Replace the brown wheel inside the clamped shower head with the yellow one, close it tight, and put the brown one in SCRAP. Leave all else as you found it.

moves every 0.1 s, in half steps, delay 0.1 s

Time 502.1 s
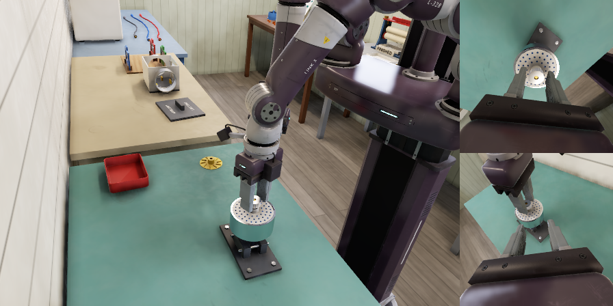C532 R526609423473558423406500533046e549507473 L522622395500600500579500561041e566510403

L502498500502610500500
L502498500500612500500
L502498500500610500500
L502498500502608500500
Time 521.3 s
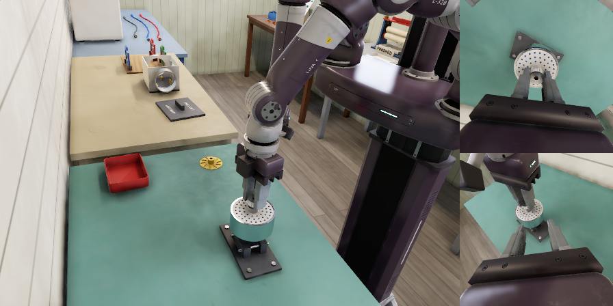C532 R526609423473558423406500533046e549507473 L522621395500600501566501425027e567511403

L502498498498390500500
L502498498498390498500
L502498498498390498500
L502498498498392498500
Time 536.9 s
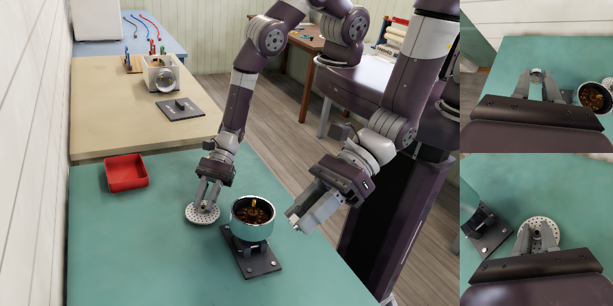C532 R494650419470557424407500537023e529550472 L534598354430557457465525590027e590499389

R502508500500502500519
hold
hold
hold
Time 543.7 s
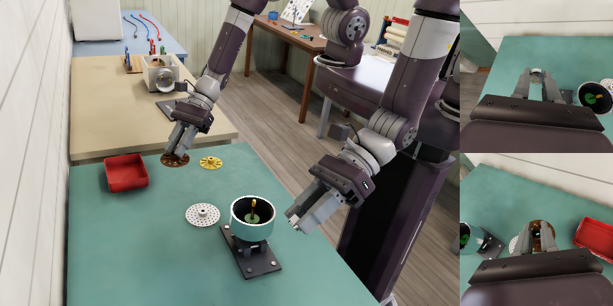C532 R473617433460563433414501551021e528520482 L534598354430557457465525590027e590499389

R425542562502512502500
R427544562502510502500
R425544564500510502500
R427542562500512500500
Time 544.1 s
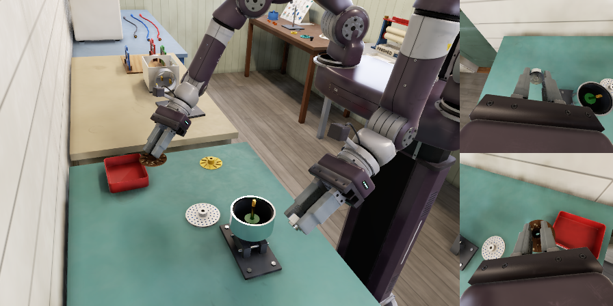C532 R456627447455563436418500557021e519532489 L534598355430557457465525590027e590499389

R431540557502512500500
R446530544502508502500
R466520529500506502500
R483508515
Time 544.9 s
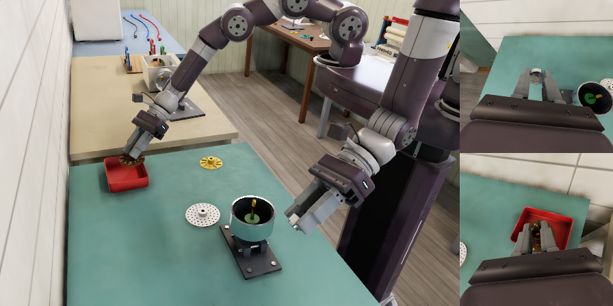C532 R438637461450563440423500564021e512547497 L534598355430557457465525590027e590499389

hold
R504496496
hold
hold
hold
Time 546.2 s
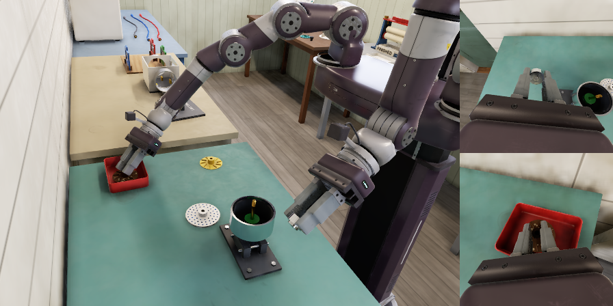C532 R433650457450563440423500564021e511564495 L534598355430557457465525590027e591499389

hold
R504502500
hold
hold
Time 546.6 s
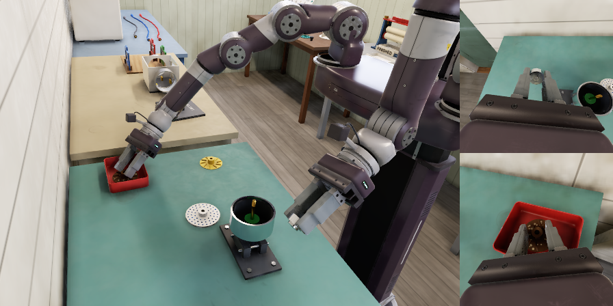C532 R433651457450563440423500564037e512566495 L534599355430557457465525590027e590499389

hold
hold
hold
R504496500
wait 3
R502472500
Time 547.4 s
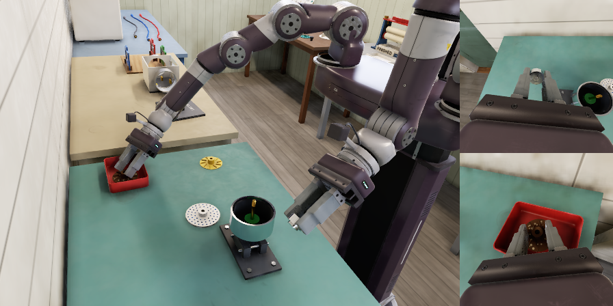C532 R433650457450563440423500564037e512566495 L534598355430557457465525590027e590499389

R506448502
R521436510
R545440518502498498503
R570462530
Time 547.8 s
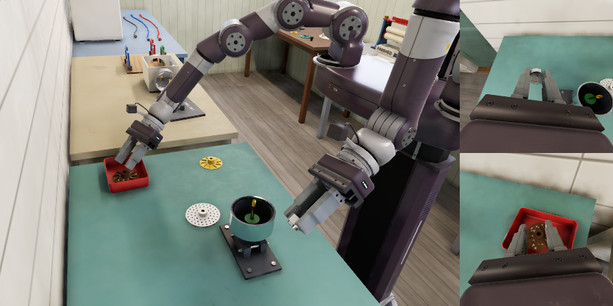C532 R435642458450562440423500564037e511555495 L534599355430557457465525590027e590499389

R585486537
R591498539500496498500
R593500541
R595500542500496498500
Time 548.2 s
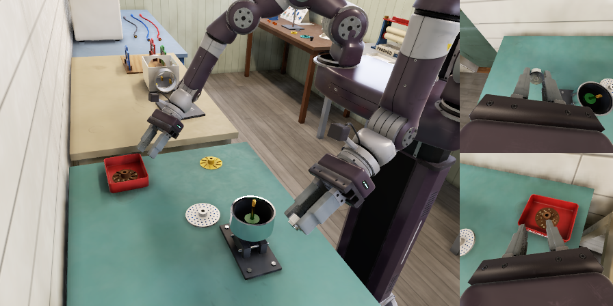C532 R451637466451564440422499563040e516542500 L534598355430557457465525590027e590499389

R593502541502496498504
R593504541
R593504541500498498500
R595506542500498498500
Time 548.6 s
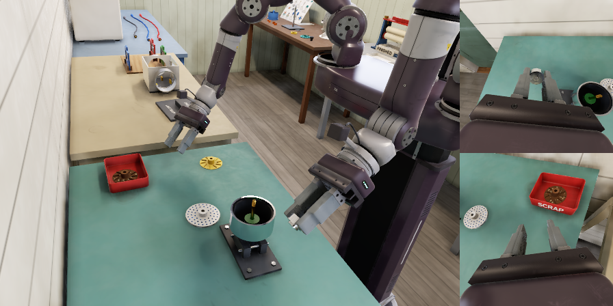C532 R469638474452564440421499562044e523536507 L534598355430557457465525590027e590499389

R593506541500496498500
R591508539
R585508537502498498503
R566506529
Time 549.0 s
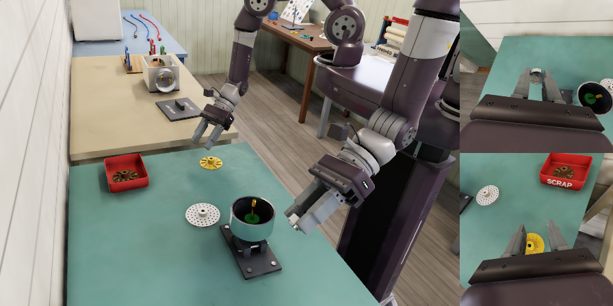C532 R491639484454565440420500561044e530534516 L534598355430557457465525590027e590499389

R545504518500498500500
R523504508
hold
hold
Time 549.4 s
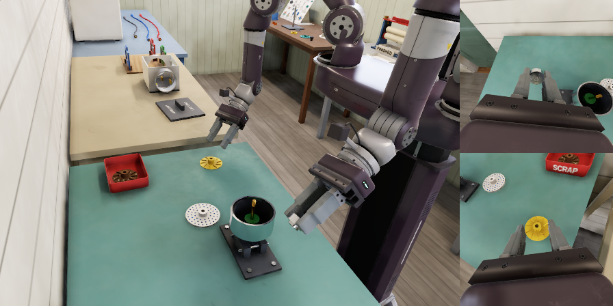C532 R501641489454565439420500560047e534535521 L534598355430557457465525590027e590499389

hold
R497508490500500500497
R490522479500500500493
R484528475
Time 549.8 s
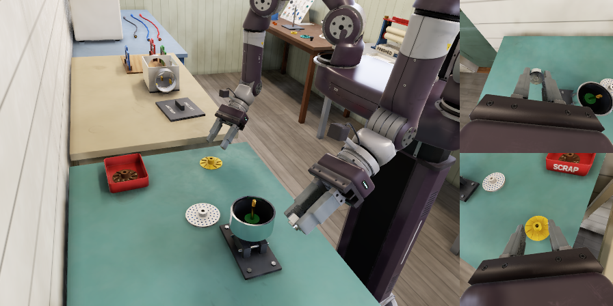C532 R500642488455565439420500560043e534535521 L534598355430557457465525590027e590499389

R484530475
R489528481
R495522490
R498512496
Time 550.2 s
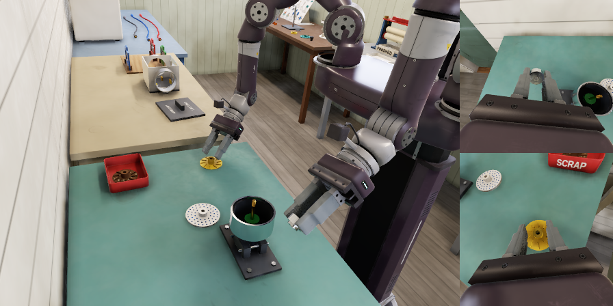C532 R497649483455565439420500560040e531542516 L534599355430557457465525590027e590499389

R502506498
hold
hold
R502498500500500500460
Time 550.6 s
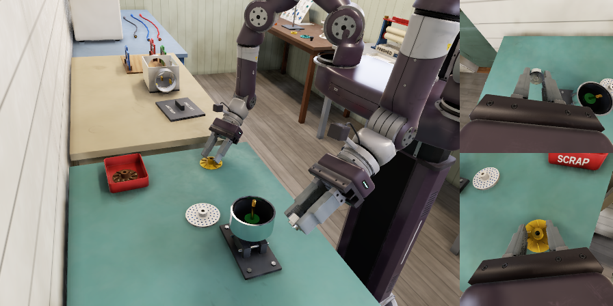C532 R496651482455565439420500560040e530545516 L534598355430557457465525590027e590499389

hold
hold
hold
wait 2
R502472498
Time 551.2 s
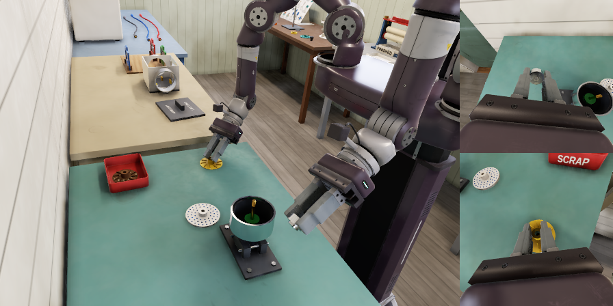C532 R496651482455565439420500560020e530545516 L534598355430557457465525590027e590499389

R505446490500498500500
R515438463500494500500
R523440434500490500500
R531448414500488500500
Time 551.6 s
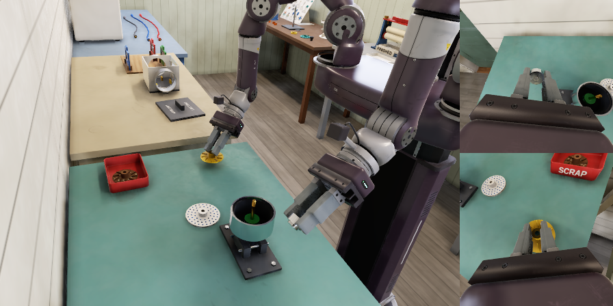C532 R497642479456566439419500559020e531536513 L534598355430557457465525590027e590499389

R534454406498490500500
R534458406498490500500
R533458408498490500500
R533458408498490500500
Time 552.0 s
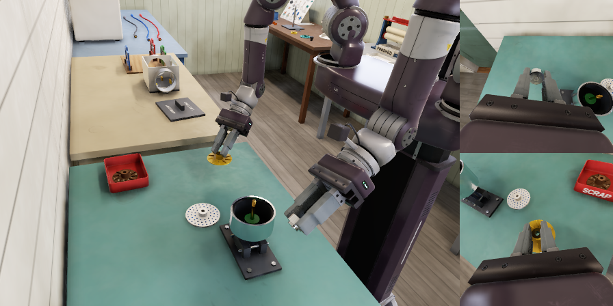C532 R504632460460566437415500553020e534525497 L534599354430557457465525590027e590499389

R535458407498490502500
R535458407498488502500
R534458406498488500500
R534458406498490500500
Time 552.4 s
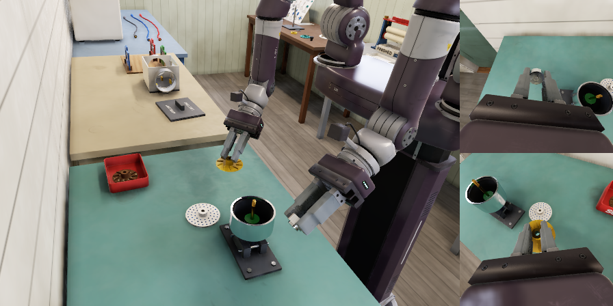C532 R511624440465566434411499546020e541517482 L534599354430557457465525590027e590499389

R535460407498490500500
R536464405498490500500
R536468405498490500500
R534472406498490500500
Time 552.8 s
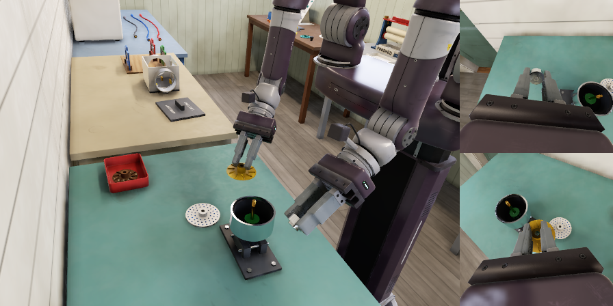C532 R518616420469566431409499540020e550511471 L534599354430557457465525590027e590499389

R531478412498490500500
R527488432500492500500
R520494453
R510496477498498500500
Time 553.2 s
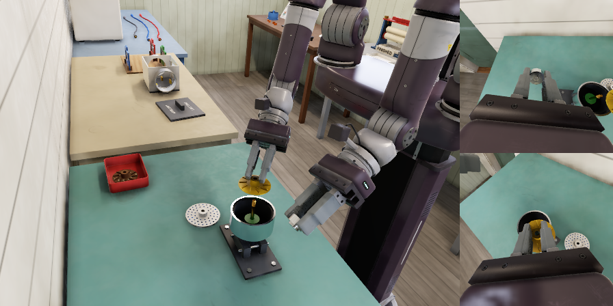C532 R524612402474566430406499534020e556510462 L534599354430557457465525590027e590499389

hold
R502498500
hold
R500498498
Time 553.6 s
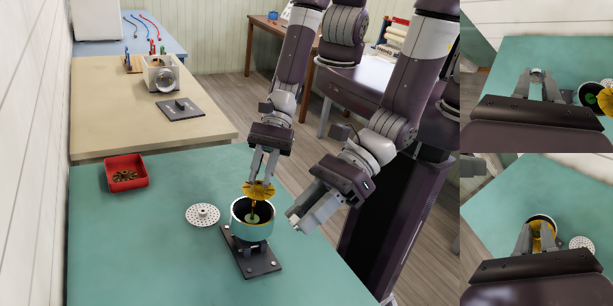C532 R525612399474565429406500534020e556510461 L534599354430557457465525590027e590499389

R495500486
R490500473
R490504475
R493506483
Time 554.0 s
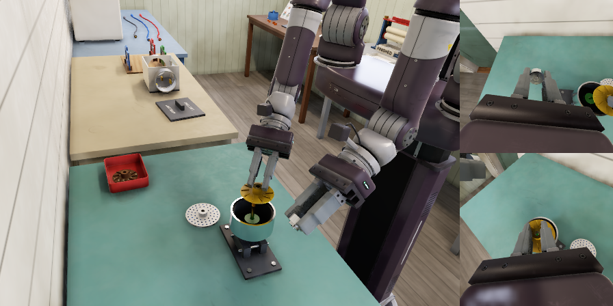C532 R524612395474566429406500533020e556511459 L534598354430557457465525590027e590499389

R498510496500500500500
R502512502
R502512502
R502512502
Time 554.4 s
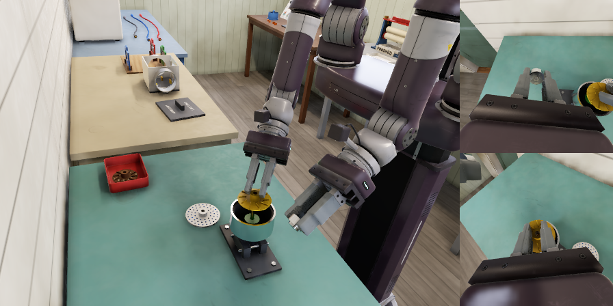C532 R523615393475566429406500533020e555514457 L534599354430557457465525590027e590499389

hold
hold
hold
hold
hold
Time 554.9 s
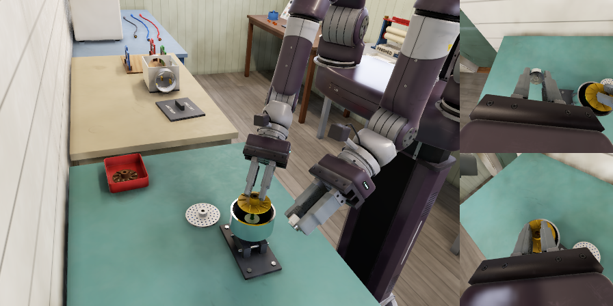C532 R523616393475566429406500533020e554515457 L534599354430557457465525590027e590499389

R500500502
hold
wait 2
R502516504
R502532504
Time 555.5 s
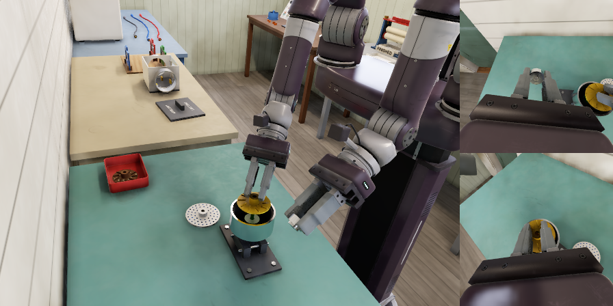C532 R523617393475566429406500533020e554515456 L534599354430557457465525590027e590499389

R500538502
R500536502
R502528502
R502520502
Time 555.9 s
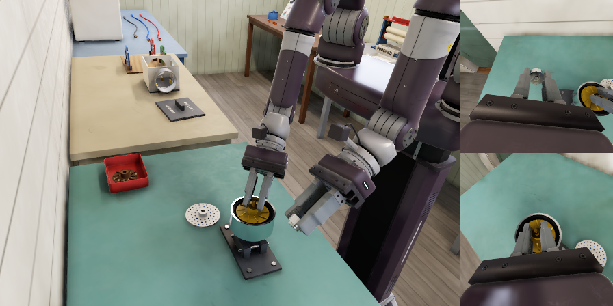C532 R523625393475566429406500533020e552522454 L534599354430557457465525590027e590499389

R502512502
R502506502500500500515
hold
hold
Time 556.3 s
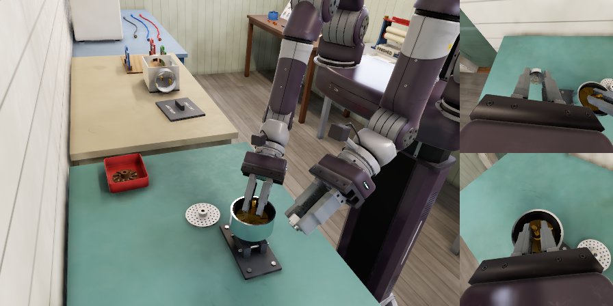C532 R523628393474566429406500534020e552525453 L534598354430557457465525590027e590499389

hold
hold
R502498502
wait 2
R500474502
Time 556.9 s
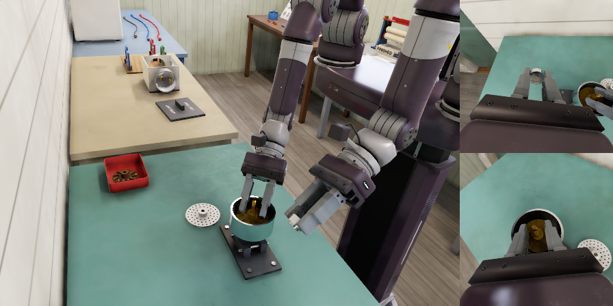C532 R523628393475566429406500534035e552525453 L534599354430557457465525590027e590499389

R500448502
R502434502
R498430506498500500503
R480446528
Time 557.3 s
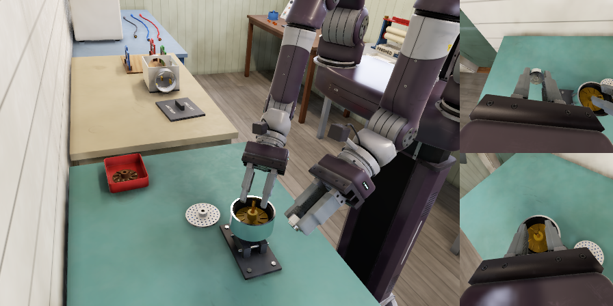C532 R523619393474566429406500534035e554518456 L534599354430557457465525590027e590499389

R460470553496502502500
R449504566
R448534568496502502503
R451552564494502502500
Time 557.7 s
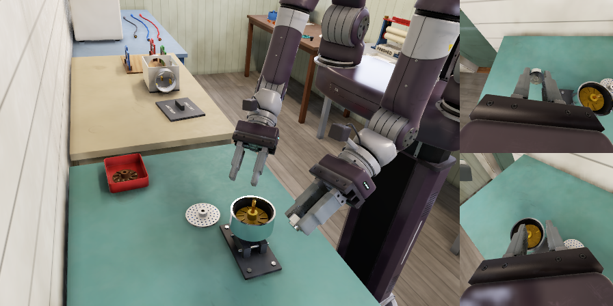C532 R515613403474564428406500534038e550512463 L534598354430557457465525590027e590499389

R455560561494502502500
R459566557496504504500
R464570553496504504504
R466570549
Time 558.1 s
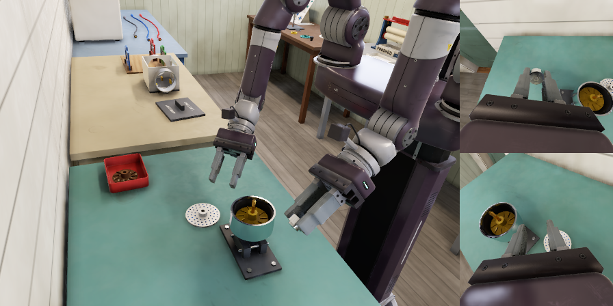C532 R505626415472560425407500535041e538525469 L534599354430557457465525590027e590499389

R468568546498502502500
R475552534498502502500
R484534525498502502500
R493514511
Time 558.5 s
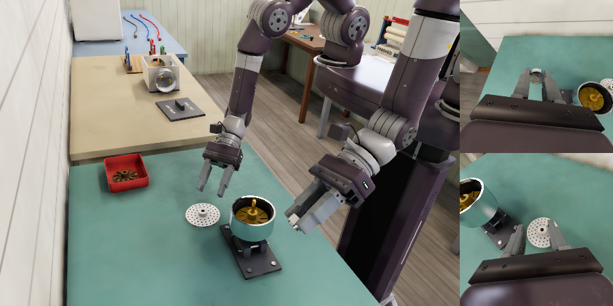C532 R498640425471558424407500536045e530540476 L534599355430557457465525590027e590499389

hold
R502498500
hold
hold
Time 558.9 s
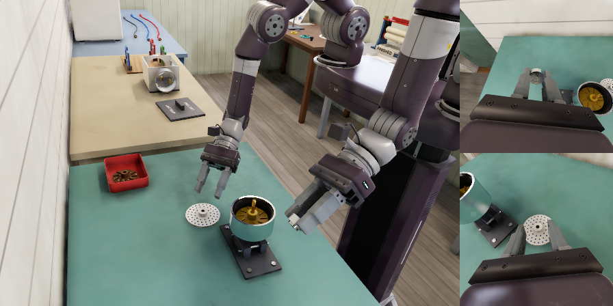C532 R497642426470557424407500537045e530542477 L534598354430557457465525590027e590499389

hold
R497508490
R492518477
R492526473
R492526475
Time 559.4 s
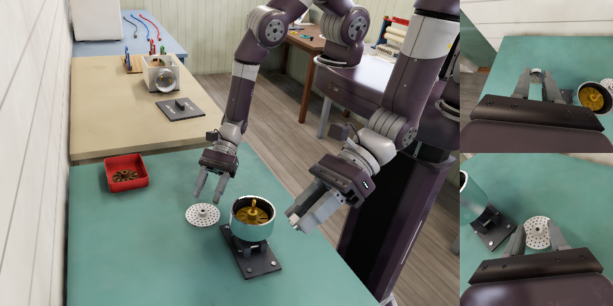C532 R496645423470557424407500537045e529545475 L534598355430557457465525590027e590499389

R495524482
R497520490
R500514496
hold
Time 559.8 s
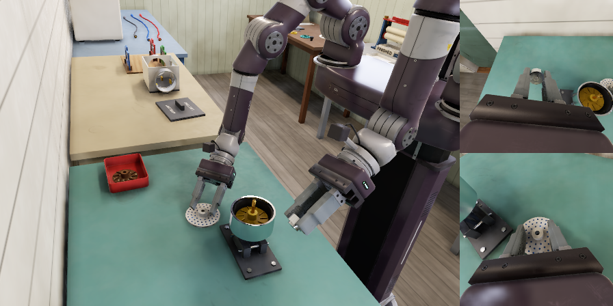C532 R494650419470557424407500537045e529551472 L534599354430557457465525590027e590499389

R502500500
R502498500500502500460
R502498500500502500460
R500498502500500500460
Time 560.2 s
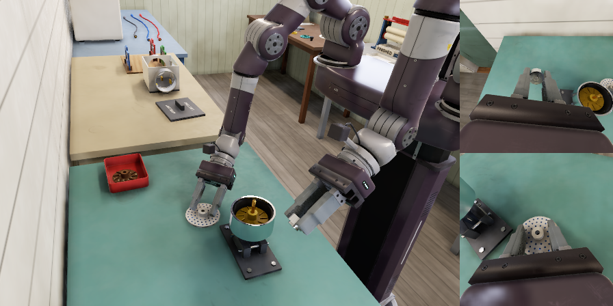C532 R494651419470557424407500537045e529552472 L534599354430557457465525590027e590499389

R500498502500500500477
hold
R502498500
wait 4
R502474500
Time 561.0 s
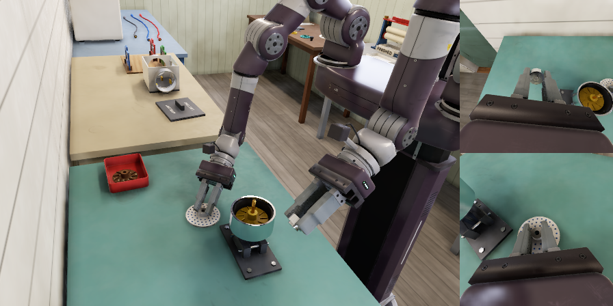C532 R494651419469558424407500538023e529552472 L534599354430557457465525590027e590499389

R502446500500498502500
R506422498
R510406497500498500500
R516402495
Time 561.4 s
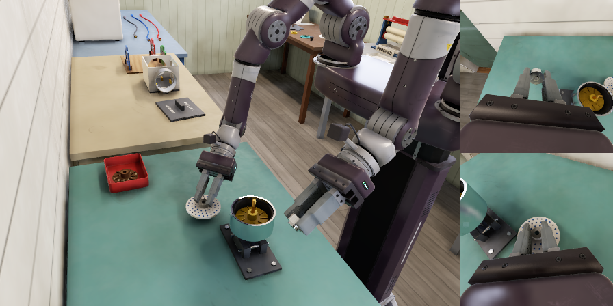C532 R494641419469557424407499537023e530542472 L534599354430557457465525590027e590499389

R527404492498496500500
R543414485
R562426479
R576442472500496500500
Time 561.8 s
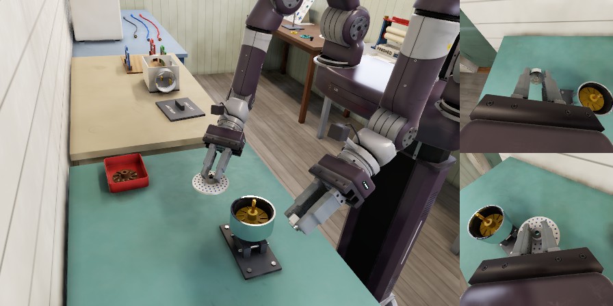C532 R500622417470557424407499536023e537523472 L534599354430557457465525590027e590499389

R589460469
R591478469498496498500e563478485 Le498500500
R587488471
R568494477
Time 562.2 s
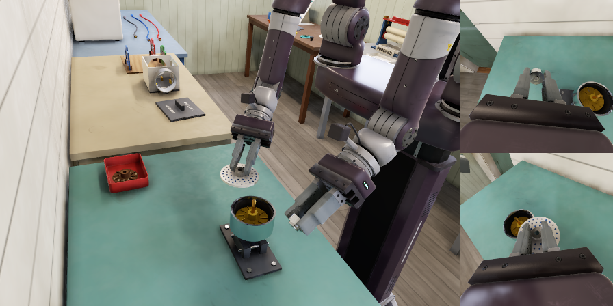C532 R518613411472558423406499534023e550514469 L534599354430557457465525590027e590499389

R547498488500498500500
R525498494
hold
hold
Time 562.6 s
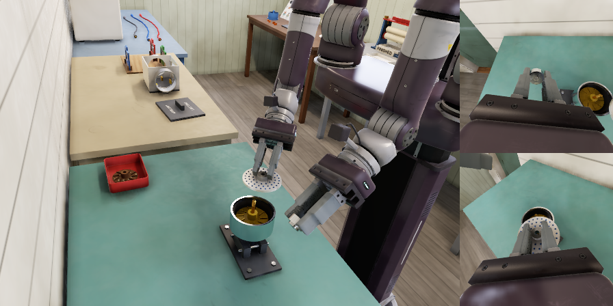C532 R528612408472558423406500534023e557513467 L534599354430557457465525590027e590499389

hold
R495500482
R487500461
R482500448
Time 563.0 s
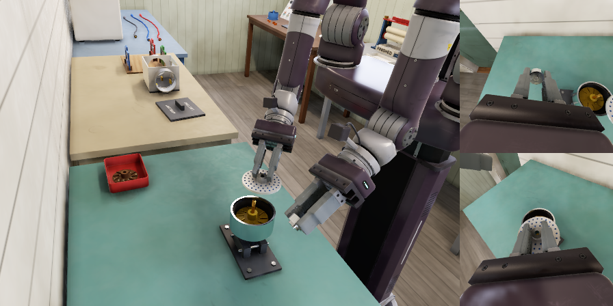C532 R527612405473558423406500533023e557513466 L534598355430557457465525590027e590499389

R480500448
R485502459
R490504473
R495506486
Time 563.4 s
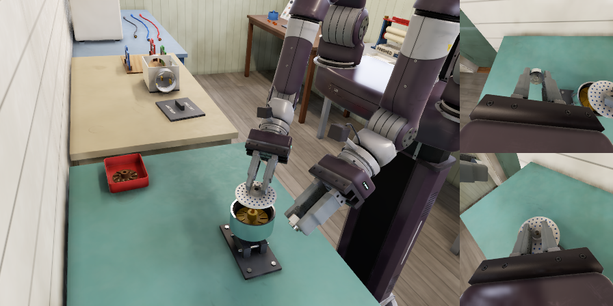C532 R523613394473558423406500533023e556516460 L534599354430557457465525590027e590499389

R500512498
R502514502
R502514502
R502508502
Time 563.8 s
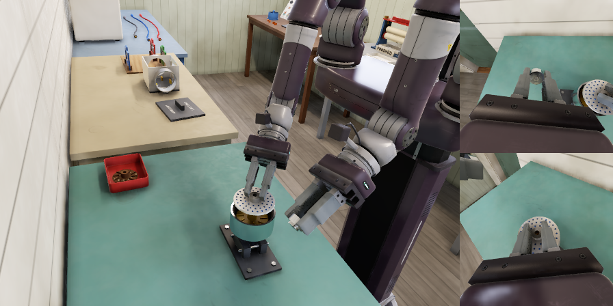C532 R523616393473558423406500533023e555519459 L534599354430557457465525590027e590499389

hold
hold
R502510502
R502522502
R502524502
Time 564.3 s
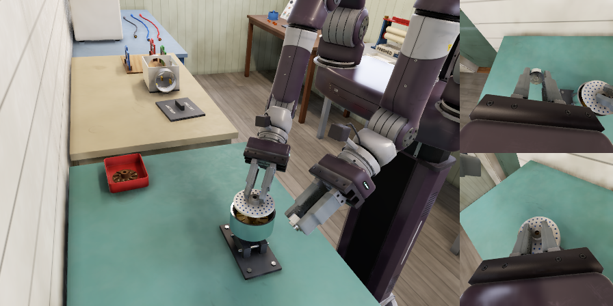C532 R523617393473558423406500533023e554521458 L534599354430557457465525590027e590499389

R500518502
R500512502
R502508502
R502504502
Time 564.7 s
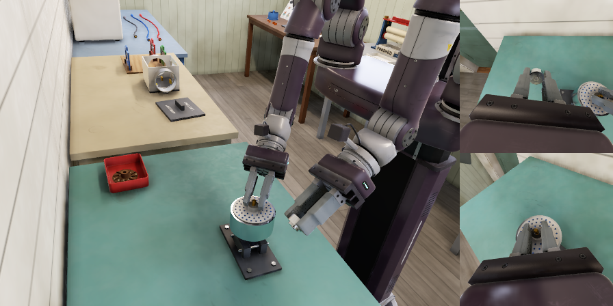C532 R523623393473558423406500533023e553525457 L534599354430557457465525590027e590499389

R502502502
hold
hold
R502504502500500500521
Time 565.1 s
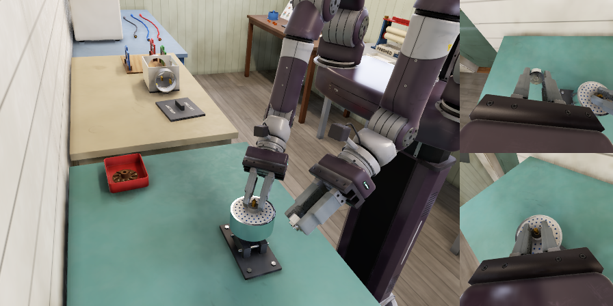C532 R523623393473557423406500533023e553525457 L534599354430557457465525590027e590499389

hold
hold
hold
R505486510 L499500508502502496500
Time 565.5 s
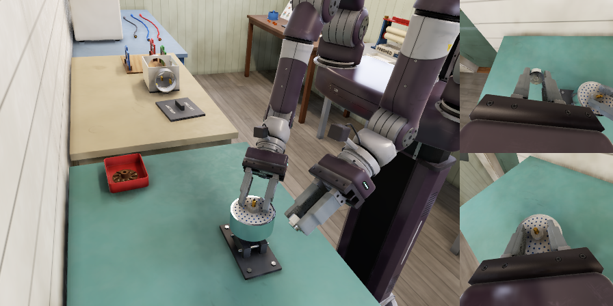C532 R523624393473557423406500533044e553526457 L534599354430557457465525590027e590499389

R508464525 L496504520505504488500
R510448547500500502507 L491508533509508483500
R510448571 L488510545514510477500
R509456589500500500506 L486512551516512471500
